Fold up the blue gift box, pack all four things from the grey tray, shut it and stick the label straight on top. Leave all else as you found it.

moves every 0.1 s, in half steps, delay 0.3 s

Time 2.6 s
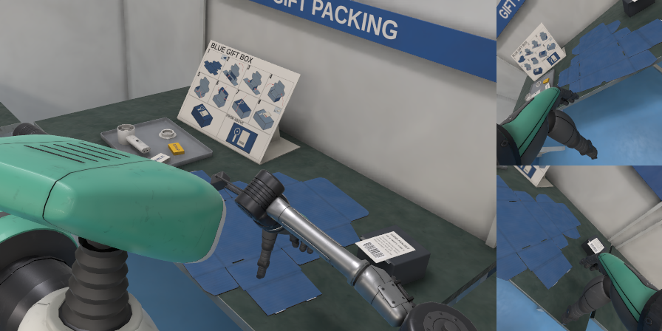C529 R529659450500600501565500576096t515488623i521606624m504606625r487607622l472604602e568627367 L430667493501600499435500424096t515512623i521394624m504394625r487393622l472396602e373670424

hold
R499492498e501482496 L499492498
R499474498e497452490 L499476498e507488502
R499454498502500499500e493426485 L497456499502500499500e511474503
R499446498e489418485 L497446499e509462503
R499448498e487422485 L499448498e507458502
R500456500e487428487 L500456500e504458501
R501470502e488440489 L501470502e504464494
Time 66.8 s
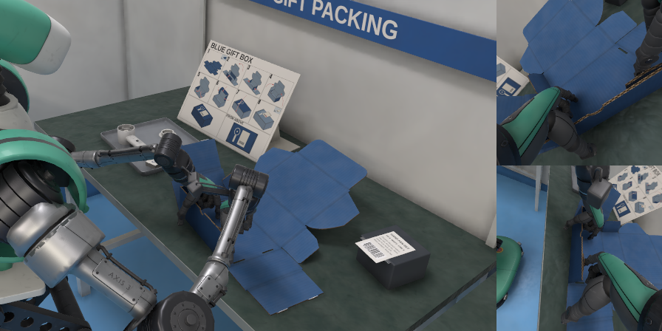C529 R504684488497598483488517598070t515488623i515604624m506543574r490540566l479539559e485653397 L486697530490599492415487449065t516508622i515400625m506456574r490460566l479461559e391668548

R538434500522492491500t500512488i500489485 Lt500499500
R553438508530490488500t500511484i500495490
R581462516532488488500t500505491i501497493
R600484522532488488500t500503494i500499497
R607496524534490487500t500504499i501496499m500500499r500500499l500500499
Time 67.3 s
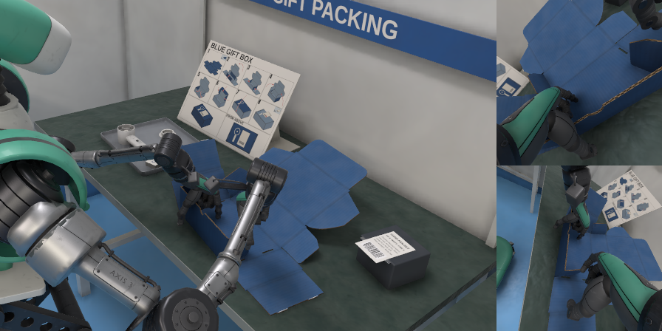C529 R514675488502600493485507599036t515510617i515581614m506543574r490540566l479539559e487651397 L486697530490599492415487449066t517509622i515400625m506456574r490460566l479461559e391668548

R607504524533490485500t500501498i500499498m500500501r500500499l500501500
R604506523531490486500t500503500i501496498m501500500
R603514526531488486500t500507499i501492497m500500497r500500497l500500498
R595530528533488485500t500502499i500499499m500501500r500500501l500499500
R564564528533490485500t500498499i499504500m500500501r500500501
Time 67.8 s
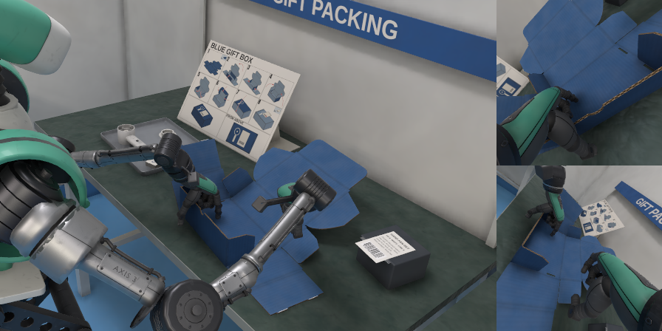C529 R540671495512597523474481594029t516516608i516577609m506543574r490540566l479539559e489650402 L486697530490599493415487449065t517508622i515400625m506456574r490460566l479461559e391668548

R527594525534490487500m500500502
R505612522532490488500l500500501
R498606520529490486500
R497568511518494490500
R500526506507498496500
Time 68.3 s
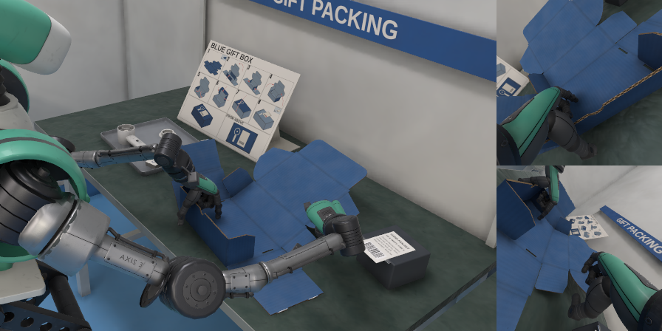C529 R556682502517585550462459583028t516517607i516577607m506544574r490540566l479539559e489651418 L486697530490599493415487449065t517508622i515400625m506456574r490460566l479461559e391668548

hold
R501502502
hold
Lt499500501
hold
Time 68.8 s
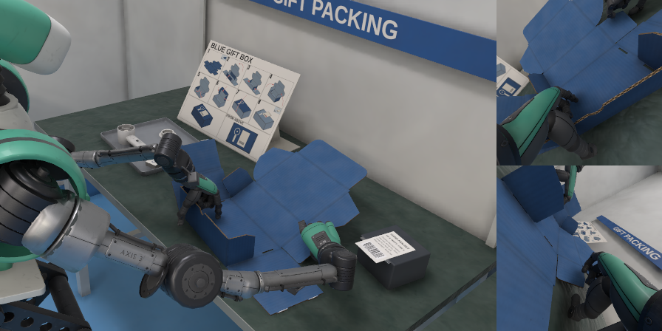C529 R556696505520576562456450574029t516516607i516578607m506544574r490540566l478539560e487651425 L486697530490599493415487449065t517508622i515400625m506456574r490460566l479461559e391668548

R497502509
R492502520
R489502525 Lt499498500
R488498523
R481480512
R474458504e485530452
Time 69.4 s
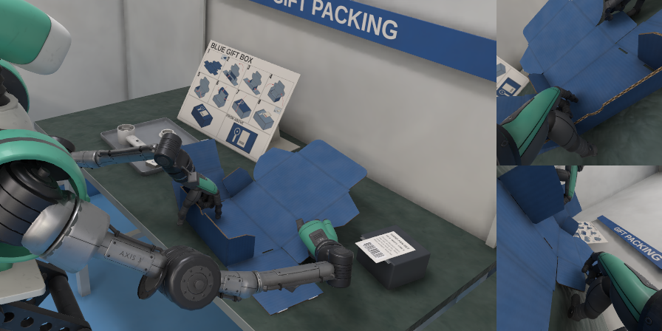C529 R554696507520576562455450575029t516516607i516578607m506544574r490540566l478539560e487652425 L486696530490599493415487449066t516509623i515400625m506456574r490460566l479461559e391668548

R465448507
R458452520
R457462535t500500499 Lt501500500
R460472546
R463486554496502499500
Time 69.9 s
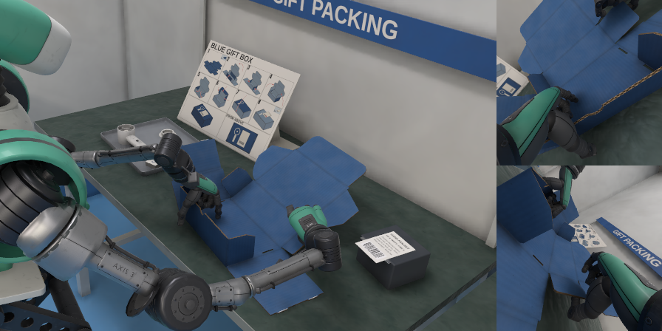C529 R548689509520576562456451575030t516516607i516578607m506544574r490540566l478539560e483658418 L486697530490599493415487449065t516508623i515400625m506456574r490460566l479461559e391669548

R467500561491504497500
R475516565486508496500
R484530562482510495500
R494538554482508495500
R501540544484508497500t501500500
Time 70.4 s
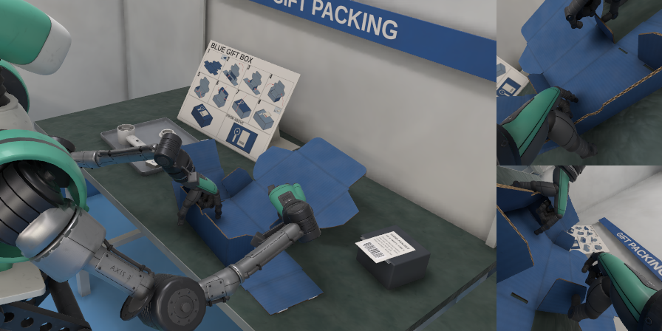C529 R537683523523578558456455578030t516516607i516578607m506544574r490540566l478539560e481661418 L486697530490599493415487449065t517508623i515400625m506456574r490460566l479461559e391669548

R504528526489506497500
R503512510
Lt499500500
hold
hold
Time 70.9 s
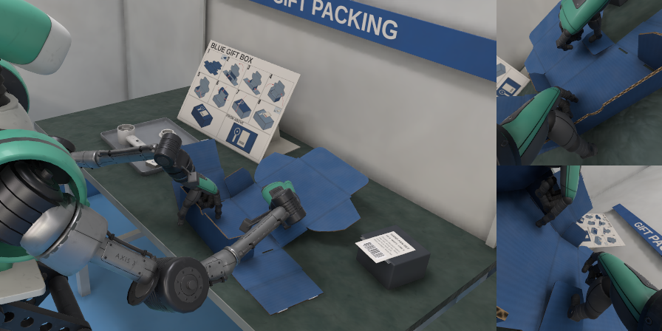C529 R536691533528584545461467586030t516516607i516578607m506544574r490540566l478539560e481659427 L486696530490599493415487449065t517508623i515400625m506456574r490460566l479461559e391669548

R506478486495500512500
R508450474490500520500
R508418480492500515500 Li500509502
R503412495496500506500
R501438502
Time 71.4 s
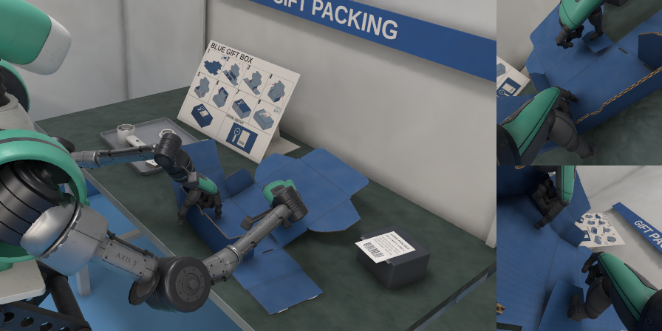C529 R536688530525587543462468587030t516516607i516578607m506544574r490540566l478539560e482658427 L486696530490599492415487449065t517508623i516400625m506456574r490460566l479461559e391669548

hold
hold
hold
hold
hold
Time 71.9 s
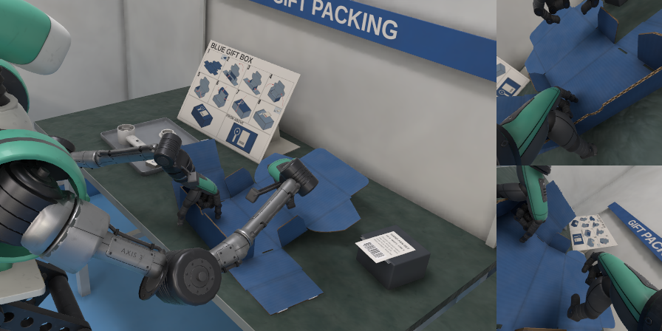C529 R536673529521589540464469588030t516516607i516578607m506544574r490540566l478539560e487653426 L486697530490599492415487449065t517508623i515400625m506456574r490460566l479461559e391669548

Rt514507503i500508504m500500506r500500501
Rt538525502i501527508m498511532r499500517l501499504 Li501508502
Rt550546491i503551498m497553551r496527548l497508529
Rt539561475i507553487m498597529r491578546l488543544
Rt509563466i508534485m500598495r493598516l479577524
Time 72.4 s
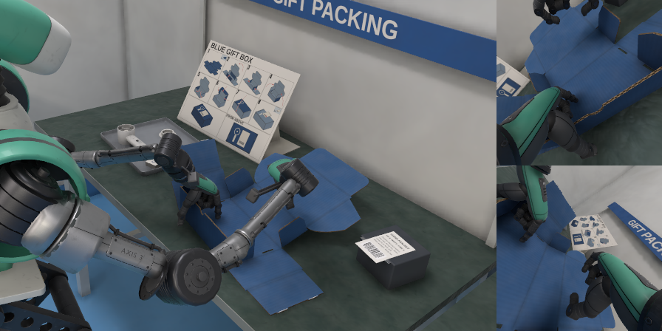C529 R536673529521589541464469588029t519517608i516580608m506543575r490540566l478539560e487653426 L486697530490599492415487449065t517508623i515400625m506456574r490460566l479461559e391669548

Rt488547472i508515488r496574489l481572500
Rt485526484i505505494r500532483l493541485 Li501507501
Rt490509495m500505494r501510491l500515488
R503500501499500503500t495502500i501502499r500507493l502507493
R504496501498504513500
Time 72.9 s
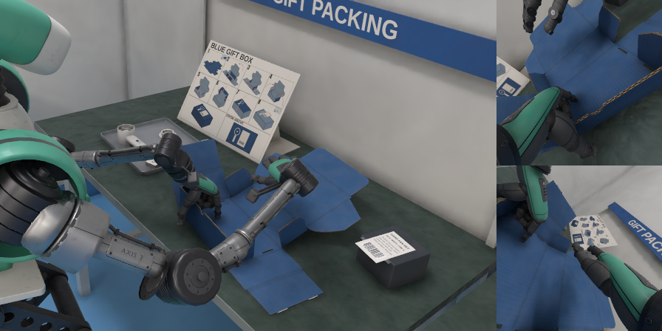C529 R536674529521589541464469588035t567595579i524640600m504648608r482632609l460607598e486653426 L486697530490599492415487449065t517508623i515400625m506456574r490460566l479461559e391669548

R504490499498510528500
R504492494498512534500 Li501508502
R501500491499512536500 Li501509502
R500506487497512537500
R500508487497512537500
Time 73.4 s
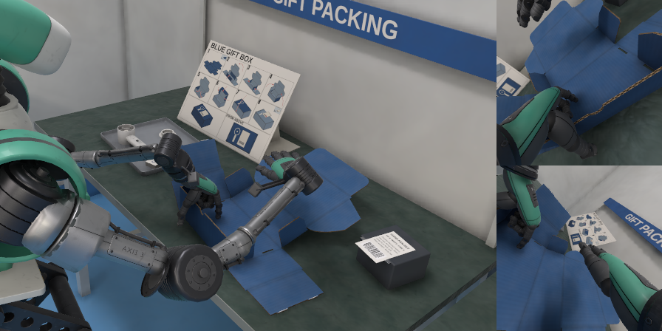C529 R536672528514591539470466589030t556604574i527644597m504653602r482645598l460623585e487651427 L486697530490599492415487449065t517508623i515400625m506456574r490460566l479461559e391669548

R502508487498512534500
R500512487498512534500i500500499e503498495
R500514487497512535500
R501514489497512537500i500500499
R499516492497512537500
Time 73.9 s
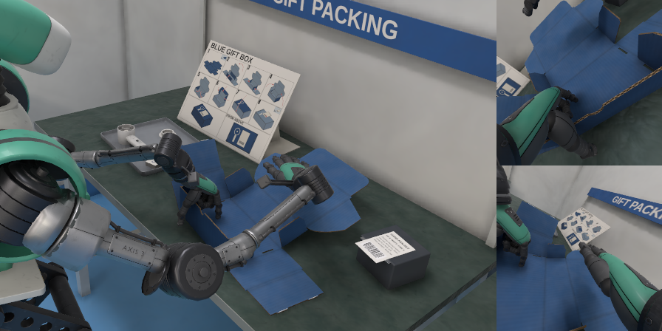C529 R535673524485592537494461592030t556604574i527644597m504653602r482645598l460623585e487651427 L486697530490599492415487449065t517508623i515400625m506456574r490460566l479461559e391669548

R501518491497512535500i500500501
R502518493497512535500
R500520494499512536500
R501520496499512536500
R501522497497512535500i500500499
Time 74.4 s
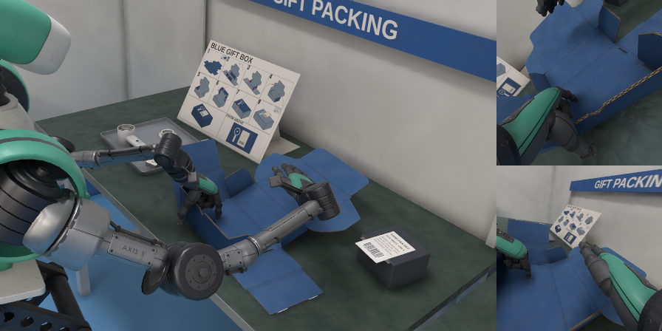C529 R533677521461584538516466593030t556604574i527644596m504653602r482645598l460623585e487651428 L486697530490599492415487449065t517508623i515400625m506456574r490460566l479461559e391668548

R501522497497512535500
R501522497497512535500i500500499
R501522497497512535500
R499522498498512534500
R489520493499508523500
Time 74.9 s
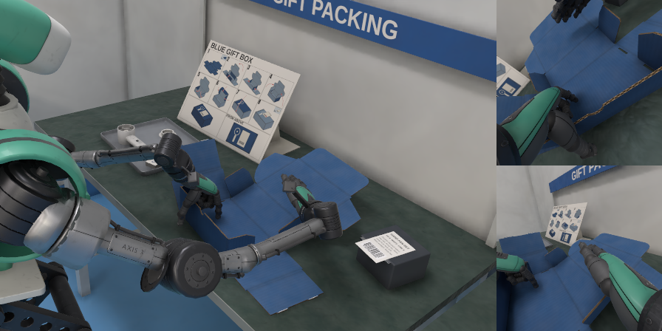C529 R532681520442570541534475591029t556604574i527643597m504653602r482645598l460623585e487651430 L486697530490599492415487449065t517508623i515400625m506456574r490460566l479461559e391668548

R476516485
R472506478501494497500 Lt501500500
R471496476504486492500
R475498474506482486500
R477508474507480477500 Lt499500500
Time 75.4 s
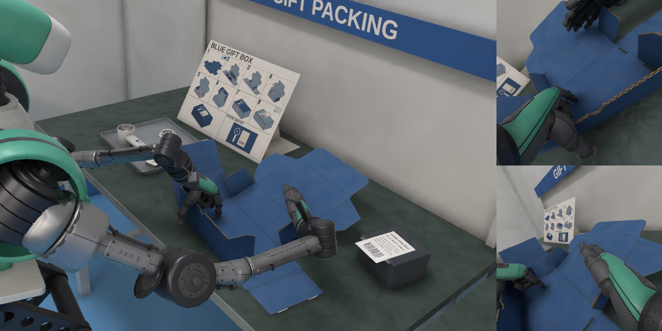C529 R528685517430556545546486588029t556604574i527643596m504653602r482645598l460623585e484655428 L486697530490599493415487449065t517508623i515400625m506456574r490460566l479461559e391668548

R479514473508478472500
R479518475510478472500
R481520475510480472500l499499501
R484522476510480472500l499499502e494510475
R484524476512480473500
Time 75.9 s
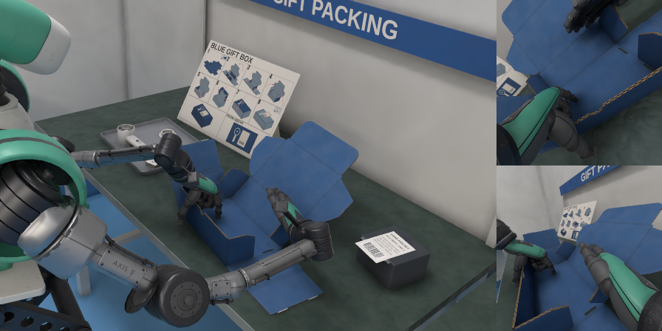C529 R522685510436567538526473593029t556604574i527643596m504653602r482645598l460624584e482659421 L486697530490599492415487449066t517509622i515400625m506456574r490460566l479461559e391668548

R484526478513480475500l500498502
R485528480513480475500l500497503
R488532481513480475500 Lt499499500
R488532483515482474500
R486534483515482476500
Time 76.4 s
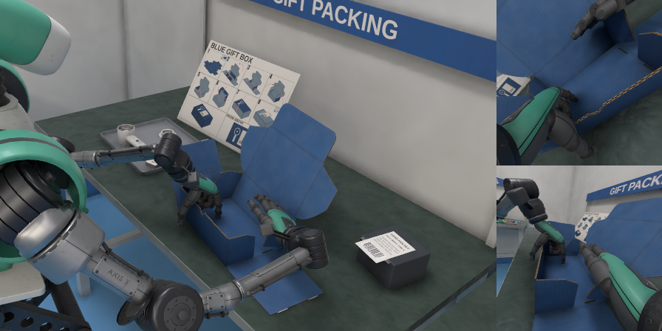C529 R518690503449578536500458591029t556604574i527643596m504653602r482645598l460623585e480662415 L486697530490599493415487449066t517509622i515400625m506456574r490460566l479461559e391669548

R481532481512482486500l500499501
R477530480506482494500
R482528489504488492500
R491526499506496487500
R499520503503498491500
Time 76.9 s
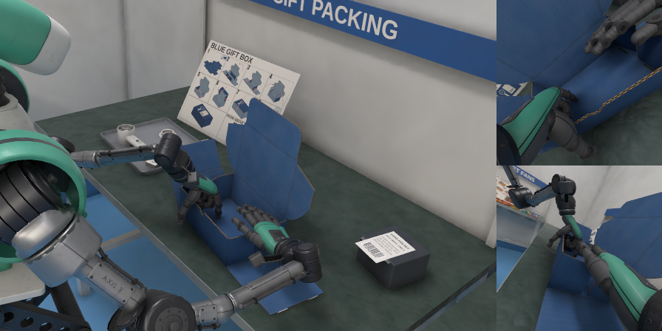C529 R515696499460583540477449583029t556604574i527643596m504653602r482645598l460623585e477665412 L486697530490599493415487449065t517508622i515400625m506456574r490460566l479461559e391669548

Rt499500501l500498502
Rt499500502
Rl500499502
Rt501498503l501499502
Rt501498503l501499502 L496512499e502496506
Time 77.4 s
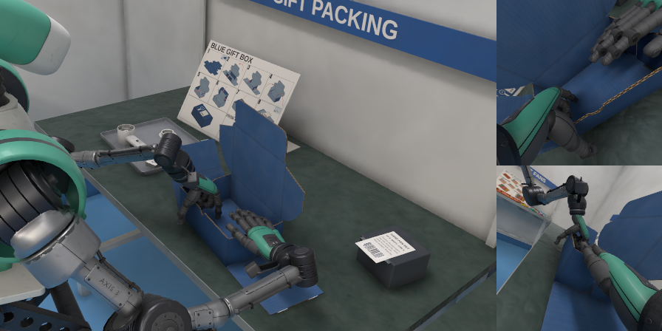C529 R513698497465584542469447579028t554605573i527643596m504653602r482645598l460622586e476666411 L486697530490599493415487449065t517508622i516400625m506456574r490460566l479461559e391669548

Rl501499501 L496472501
L498428501
Rt502498502 L502396499498506501500t499503501i499495499
Rl499500500 L500396500497512499500t499504501i499488498
L500408500499524496500i499488497
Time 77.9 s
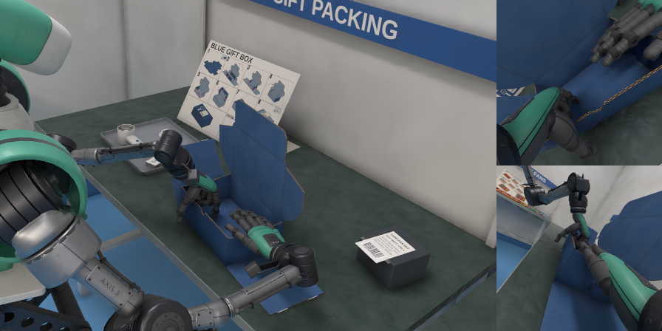C529 R514698498465584542468447579029t556604574i527643596m504653602r482645598l461622586e476666410 L485692530488599492415486449061t516508622i516407627m506456574r490460566l479461559e392668549

Rt502498503 L501418502500532494500i500493498
L498422507499536492500i500497499
L495428516498536492500
Rt499498503 L487448538498536492500
Rt500498503 L479472559499536492500
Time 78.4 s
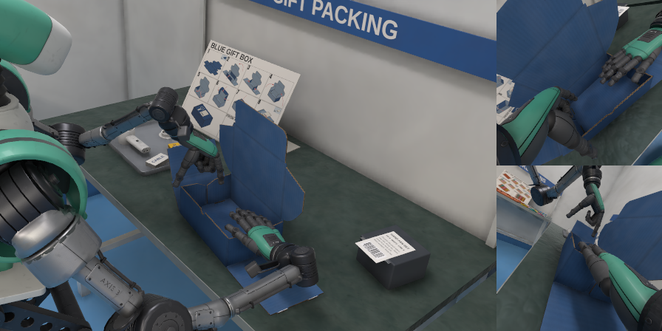C529 R514698497464584542469447579030t557603574i527643596m504653602r482645598l460623585e476666411 L485667530491599494407489466071t515512623i515395624m506456574r490460566l479461559e399661553

Rt500498502 L474494569499536490500
L471504574499536490500
Rt500499502l499499502 L472510576499536492500
L472510576499536492500
L472510576499536492500
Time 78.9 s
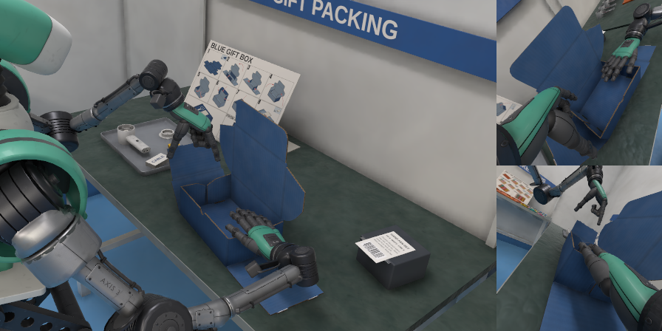C529 R514698498464584541469447579030t555604574i527643596m504653602r482645598l460623585e476666411 L480658543497600495400497499071t515512623i515395624m506456574r490460566l479461559e391657561

Rt500499502l500497503 L472510576499538492500
L473510578499538492500
L473510578499536492500
Rl500499500 L474510576499536492500
Rl500500499 L472510576499536492500
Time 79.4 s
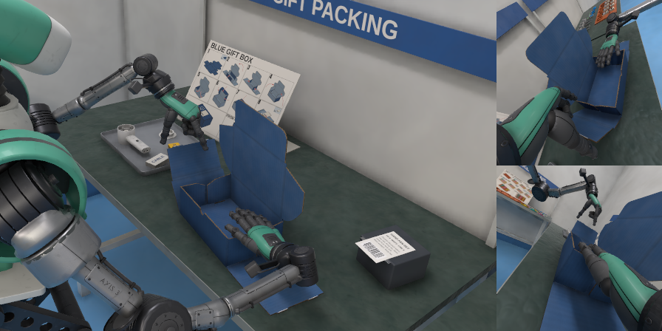C529 R514698497465584542468447579030t556604575i527643596m504653602r482645598l460622586e476666410 L472660563504600494405506532071t515512623i515395624m506456574r490460566l479461559e377655566

Rt500499502 L472510576499536492500
Rl500501500 L475508567500532494500
Rl500501499 L487506538501520496500
Rt501498502l500500501 L497502511
R497516499t502498502
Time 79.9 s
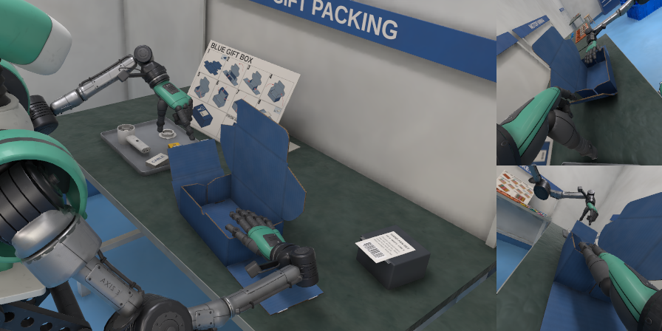C529 R514698497464584541469448579029t556604574i527643596m504653602r482645598l460622585e476666411 L464663583510599491422514560071t515512623i515395624m506456574r490460566l479461559e375651569

Rt501498502
Rl500498502
Rl500499502
L503502501
Rt500499503l500499502
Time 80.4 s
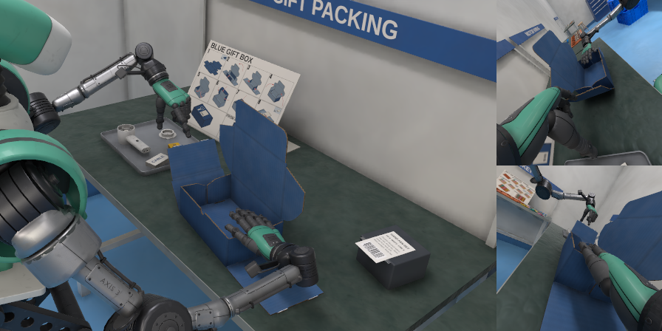C529 R514698497464584542469447579029t556604574i527643596m504653602r482645598l460624584e476666410 L463663586511599491425514565071t515512623i515395624m506456574r490460566l479461559e376650570

L500502500
Rl500497503
Rl500496504 L503502501
hold
Rt501498502l500499500 Lm500500502
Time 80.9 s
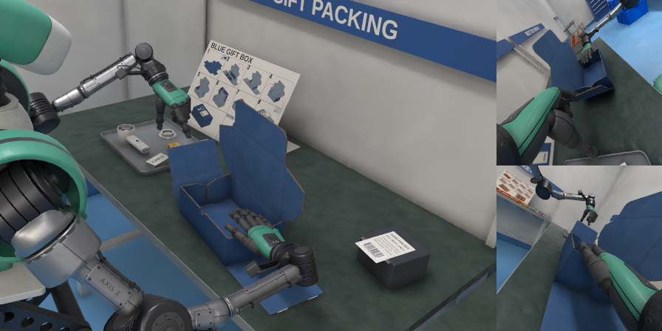C529 R513698497465584542468447579029t555604575i527643596m504653602r482645598l460624584e476666410 L463663586511599491425514565071t515512623i515395624m506456574r490460566l479461559e376650570

Rl500501499 Li502499500m499498516r500501506l501501503
Li504499501m498485537r499495532l501502519
Rl500499501 Li505500501m498453547r497466553l498486542
Rt500499503l500499500 Lm499441534r498443547l493452544
Lm500458514r499444524l492438525
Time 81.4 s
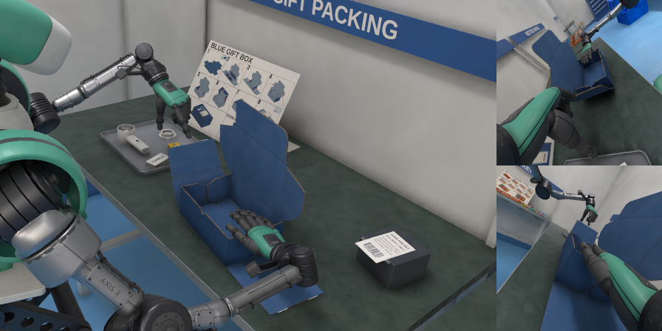C529 R514698497464584541469448579029t555604574i527643596m504653602r482645598l460622585e476666410 L463663586511599491425514565072t515512623i516394624m505457584r490461570l479461561e376650570

Rl500499501 Lm500478501r500463504l494452503
Rt502498503l499500500 Lm500491499r500483499l500479495
Rt502498502l500499502 Lr500492499l500491495
Rt502498502l500500501 L500504500t500493501i500506501m500503500r500501499l501502501
Rt499498503 L499528503t500487501i500512501m500511500r500508499l500507503
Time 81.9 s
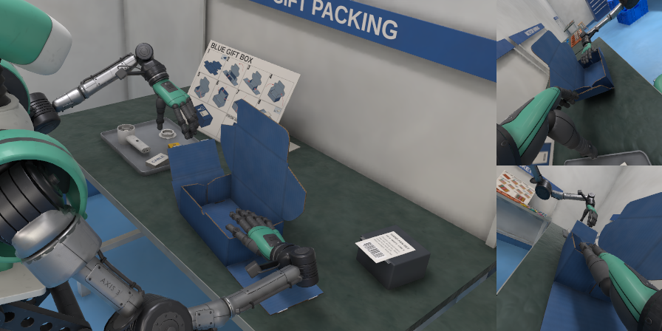C529 R514698497464584541469448579029t555604574i527643596m504653602r482645598l460622585e476666410 L463663586511599491425514565096t515512623i521395624m504398626r488398623l471402606e376650570

Rt502498502 L499554504t500485501i500515501m500512500r500511500l500506503
Rt502498502 L507562496495504497500t500487500i500512500m500512500r500511500l500506503
L515556482491508492500t499494500i500504500m500510500r500512500l500507502
Rl499499501 L527538466487512487500t499496500i500504500m500505500r500504500
L534520455484516484500t500497500i501500500m500499500r500505500
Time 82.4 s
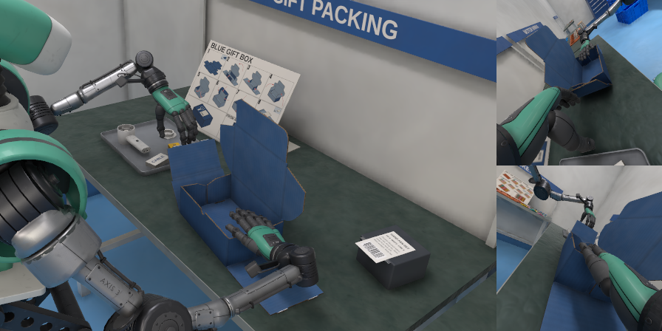C529 R514698497464584541469447579029t555604575i527643596m504653602r482645598l460623585e476666410 L463671586511599491425515565076t516498624i521408626m504405625r488403622l472405607e375651569

L537510452479518481500t500493500i500503500m500499500
L536510455477516480500t501487500i500505500m500501500
L534508455477516480500t501484499i500508500m500504500
L535508457477516480500t500505500i500499500m500503500
Rt500498502 L535508457475514483500i500497500
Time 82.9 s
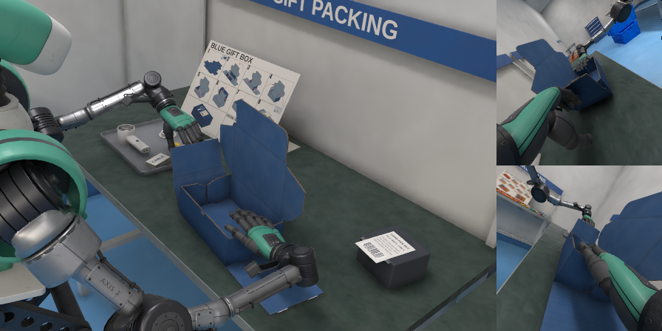C529 R514698497464584541469448579030t556604575i527643596m504653602r482645598l460623585e476666410 L471678575522594474438534570063t515490624i521413625m504410625r488413622l472412609e379657564

Rl500499501 L534510455474514483500
Rt500498502 L534510455476514485500
Rt502498502 L535510453479512486500
Rt504498502l501499501 L533510452487506492500
Rl501499502 L530512448494502496500
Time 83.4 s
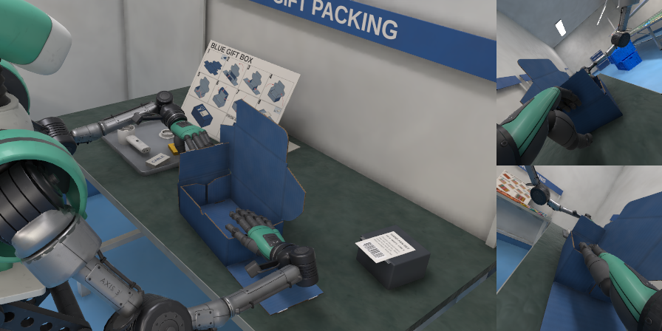C529 R514698497464584541469448579029t555604574i527643596m504653602r482645598l460623585e476666410 L480679563532581450456559567062t515491624i521415626m504414625r488414622l472412609e389661558

Rt501498502 L526516443i500495500
Rt498499503 L520518443501500502500
Rt498499503l500499501 L511514463i500499500
Rt499499503
Rl499500501 L501504497i500501500m500500501
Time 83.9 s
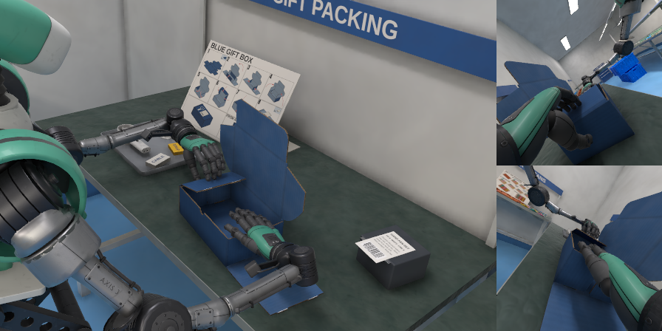C529 R513698498464584541469448579030t557604574i527643596m504653602r482645598l461623585e476666411 L487681550535574442463568563063t515492624i521414625m504414625r488414622l472412609e395664552

hold
Rt500498502 Li500502500r500502500l500504500
Rt501499501 L503506497509502508500t501499500i500505500r500505500l500506500
Rt500499501l500496505 L503510495518502515500l500506500
Rl500498501 L504510494521502520500t501493500i500502500m500502499l500501500
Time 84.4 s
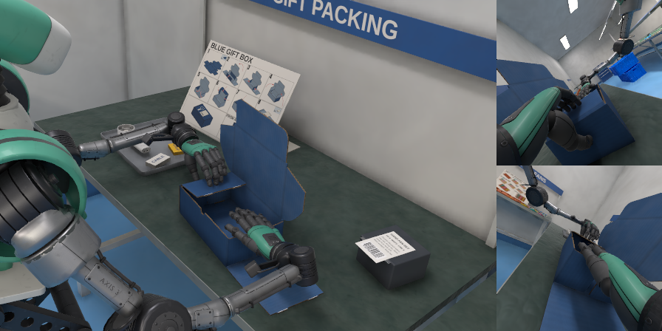C529 R513698498465584542468447579030t556603575i527643596m504653602r482645598l460624584e476666410 L488682547535574442462567563066t514494624i521414625m504413626r488414622l472412609e394666550

Rl500496504 L503510497521504520500t501491500m500502499
Rt500499501l499499500 L503510497523504520500t500491500i500502500m500503499r500502500l501500500
Rt499500501l499500499 L505510496521504520500i500504500m500504500l500502500
Rl499501497 L503512497517504520500t500494500i500506500m500504500l500503500
Rt501500500l499501497 L499516498512504517500m500504500r500502500l500503500
